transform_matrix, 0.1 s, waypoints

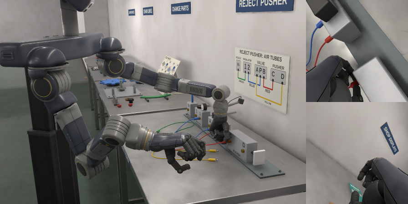R 590 -281 228, 61 0 -79, 75 31 59, 14, tips 17 26 106, 17 67 107, 6 44 75, -10 40 66, -22 39 59. L 568 344 46, 35 -46 -82, 50 -65 58, 2, tips 16 -36 105, 18 -59 108, 7 -45 62, -10 -43 56, -22 -42 51. Base. Camera 802 -1098 631, -36 90 -25, 93 36 -4
right matrix: -0.249 0.748 0.615 0.590 0.950 0.312 0.005 -0.281 -0.188 0.585 -0.789 0.228; gripper: 0.014; thumb: 0.017 0.026 0.106; index: 0.017 0.067 0.107; middle: 0.006 0.044 0.075; ring: -0.010 0.040 0.066; little: -0.022 0.039 0.059
left matrix: 0.796 0.495 0.348 0.568 0.605 -0.650 -0.459 0.344 -0.001 0.577 -0.817 0.046; gripper: 0.002; thumb: 0.016 -0.036 0.105; index: 0.018 -0.059 0.108; middle: 0.007 -0.045 0.062; ring: -0.010 -0.043 0.056; little: -0.022 -0.042 0.051
base: 0.000 0.000 0.000

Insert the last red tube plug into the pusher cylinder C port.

right matrix: -0.248 0.753 0.609 0.590 0.952 0.306 0.009 -0.281 -0.180 0.582 -0.793 0.228; index: 0.017 0.068 0.107; middle: 0.006 0.044 0.074; little: -0.021 0.039 0.060
left matrix: 0.796 0.495 0.348 0.565 0.605 -0.650 -0.460 0.344 -0.001 0.576 -0.817 0.049; gripper: 0.006; thumb: 0.016 -0.032 0.106; index: 0.018 -0.062 0.107; little: -0.021 -0.042 0.051
